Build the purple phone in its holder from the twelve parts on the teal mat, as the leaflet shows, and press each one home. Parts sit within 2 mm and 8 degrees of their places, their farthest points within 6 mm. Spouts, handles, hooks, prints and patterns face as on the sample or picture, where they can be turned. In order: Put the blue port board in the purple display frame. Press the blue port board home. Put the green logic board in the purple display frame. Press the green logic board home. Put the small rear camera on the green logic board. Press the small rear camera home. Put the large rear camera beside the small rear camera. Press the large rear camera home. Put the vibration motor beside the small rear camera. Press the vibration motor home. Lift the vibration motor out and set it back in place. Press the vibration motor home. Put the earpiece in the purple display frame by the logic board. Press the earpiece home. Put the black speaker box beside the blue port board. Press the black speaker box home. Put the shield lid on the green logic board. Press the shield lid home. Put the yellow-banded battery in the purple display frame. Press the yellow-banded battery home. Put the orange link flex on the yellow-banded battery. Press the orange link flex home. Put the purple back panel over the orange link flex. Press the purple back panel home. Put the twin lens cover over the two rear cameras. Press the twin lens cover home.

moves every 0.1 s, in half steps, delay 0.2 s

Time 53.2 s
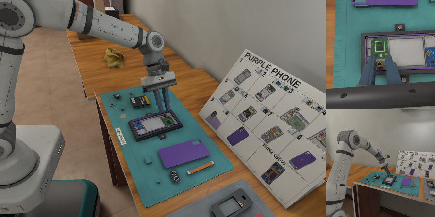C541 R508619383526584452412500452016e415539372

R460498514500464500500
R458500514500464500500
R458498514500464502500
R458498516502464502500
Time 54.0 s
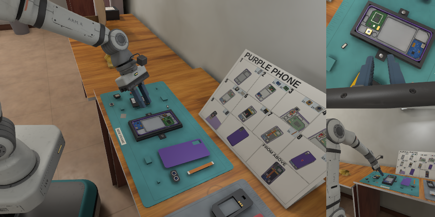C541 R491618389547584472448500415023e392530362

R458500514500464500500
R458500516500464502500
R458498516500464502500
R458498516500464500500
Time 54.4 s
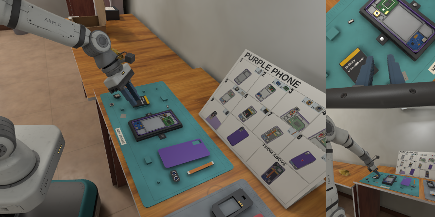C541 R482618392553583485474500404023e381529356

R458500514500464500500
R456500515500464500500
R456500515500464502500
R458498514500464502500
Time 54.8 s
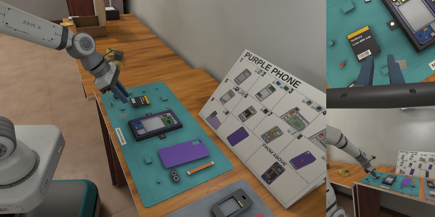C541 R473618395555584500501500400023e371529350

R462498514500466500500
R463502511500468500500
R473512510500478500500
R484524504500488502500
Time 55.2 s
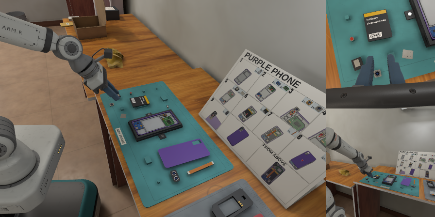C541 R464618398553584514527500404023e363530344

R492526503500494502500
R498520500
R500510500
R500504500
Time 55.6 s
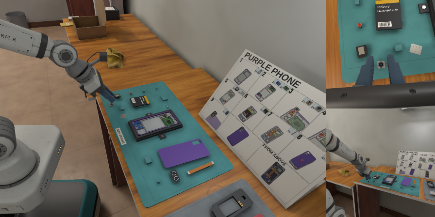C541 R460621400550584520538500407023e361530344

hold
hold
R500508500
R500516500
R500520500
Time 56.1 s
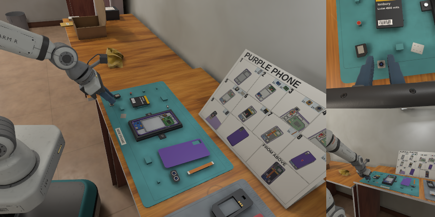C541 R460623400550584521538500407023e362530344

R500516500
R500510500
R500506500
hold
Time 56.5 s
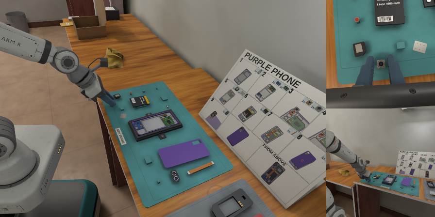C541 R460626400550584521538500407023e364530345

hold
R500500500500500500497
R500500500500500500496
hold
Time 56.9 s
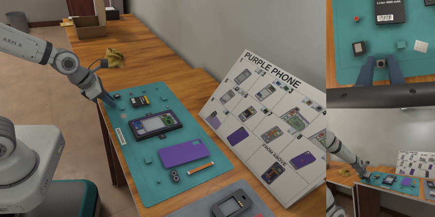C541 R460627400550584521538500407023e364530346

R500500500500500500497
hold
R500500500500500500497
hold
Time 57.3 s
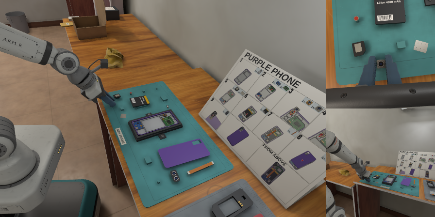C541 R460627400550584521538500407015e364530346

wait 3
R500486500
R500470500
R500458500
R508454499502500500500
R527466494
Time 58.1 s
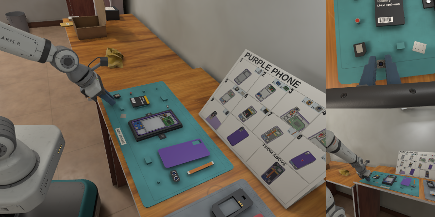C541 R460624400550584521538500407014e363530345

R549482489504498501500
R574494481507498503500
R592498477507498503500
R599502475507498503500
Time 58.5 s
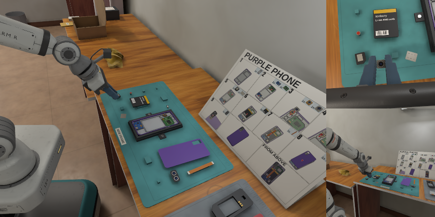C541 R465617399549584523539502408014e362530346

R599502475507498503500
R599500473507498503500
R599500475507498503500
R599502475508498503500
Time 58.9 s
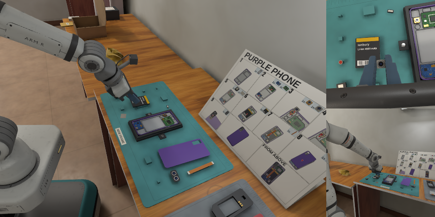C541 R485617394546584528540508409014e378529354

R594502478508498501500
R578508481506498501500
R557514486504498501500
R531514491
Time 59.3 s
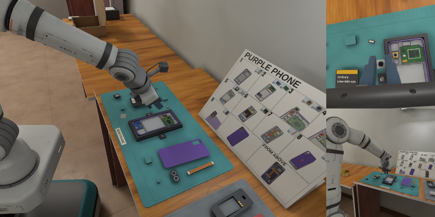C541 R507617389544583534542515410014e398531356

R512512498
R500508500
hold
hold
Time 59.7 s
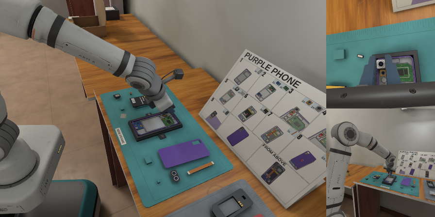C541 R515620387542583536542517411014e406533356

hold
hold
R500506500
R500510500
R500512500
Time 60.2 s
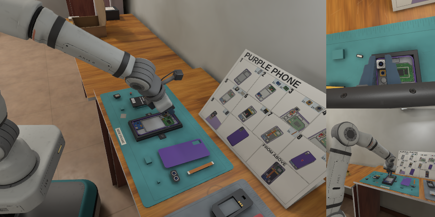C541 R515621387543583536542517411014e406533356

R500510500
R500508500
hold
R500502500
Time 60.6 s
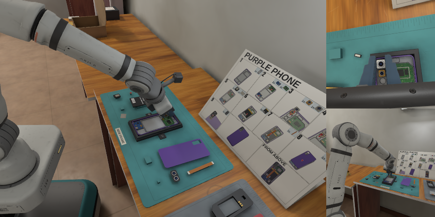C541 R515623387543583536542517411014e407534357

hold
hold
R500498500
R500496500
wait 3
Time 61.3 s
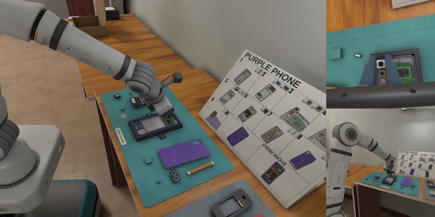C541 R515623387543583536542517411014e407534357

R500500500
R500504500500500500505
hold
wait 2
R500500500
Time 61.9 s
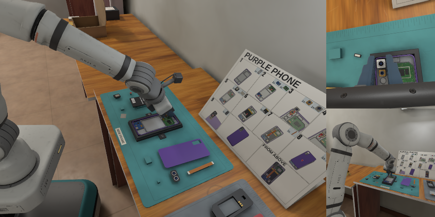C541 R515623387543583536542517411019e408534357

R500494500
R500490500
R500488500
R500492500500500498497
R502496500493500495500
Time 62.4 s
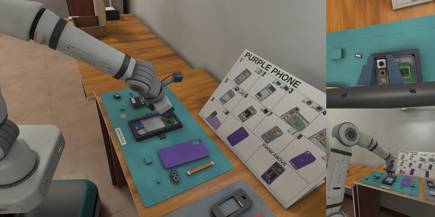C541 R515622387543583536542517411019e407534357

R502498500484500490500
R502498502482500488497
R500498502482500488500
R500500502489500494497
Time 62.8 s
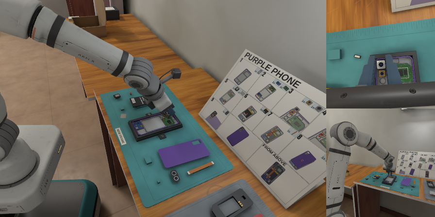C541 R515621387547583530543508410014e406533357

hold
R500500498500500500497
hold
R500500500500500500497
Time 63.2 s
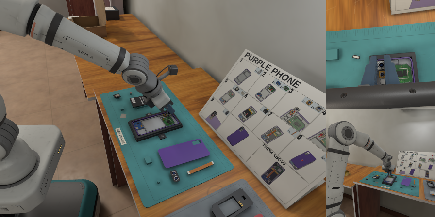C541 R515621387550583525543501410007e404533358

R502504500
R502510500
R500516498
R500518498
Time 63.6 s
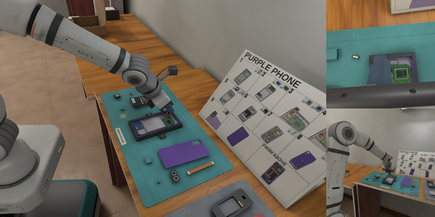C541 R515622387550583525543501410000e404533358

R500524500
R502532502
R502536502
R502538502
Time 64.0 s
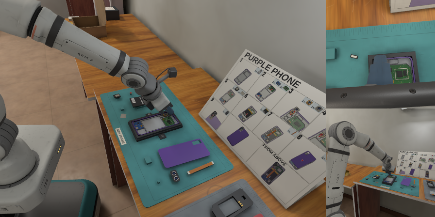C541 R515623387551582525543500410000e405533358

R502540502
R502538502
R500526502
R500514500
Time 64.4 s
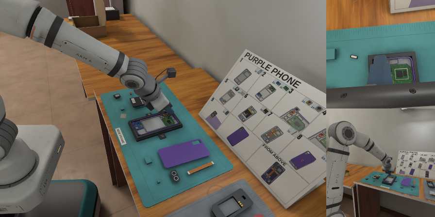C541 R515623387553581525543500410000e405533358

R500502500
R500492500
R500486500
R500484500
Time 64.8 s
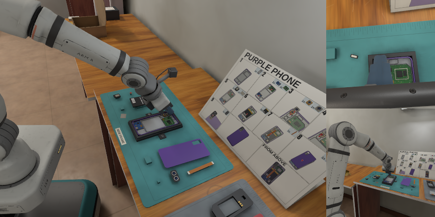C541 R515623387550583525543501410000e405533358

R500490500
hold
hold
hold
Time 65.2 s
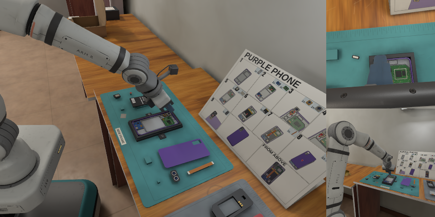C541 R515621387550583525543501410000e404533358

R495492505
R486486512
R466484527501502496500
R446488544501504496517
R427492557501504496500
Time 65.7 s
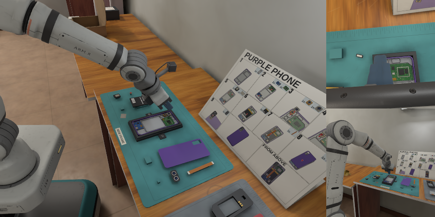C541 R513619389550583524543501410000e402532358

R422496562503504493500
R420498564503504493500
R418498564503504495500
R420500564503504495500
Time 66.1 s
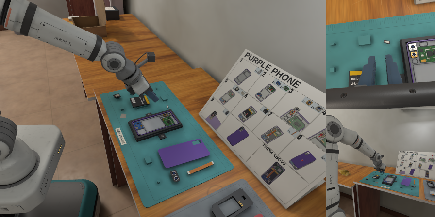C541 R498617401555580524540500408017e390530358

R422500560503504495500
R437506550503504495500
R455514537502504498500
R477518522
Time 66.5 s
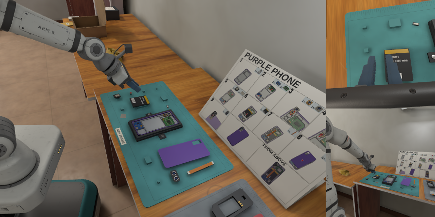C541 R481617413559577523537500407017e380529355

R491516509
hold
hold
R500500498
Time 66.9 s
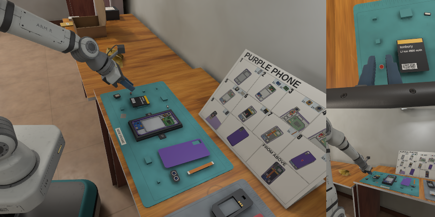C541 R477620417560577522535500406017e379529355

hold
hold
hold
R500508500
R500518500
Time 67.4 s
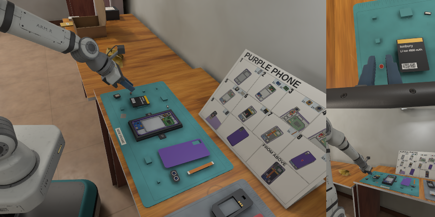C541 R477621417560577523535500406017e379529355

R500520500
R500518502
R500512502
R500506500
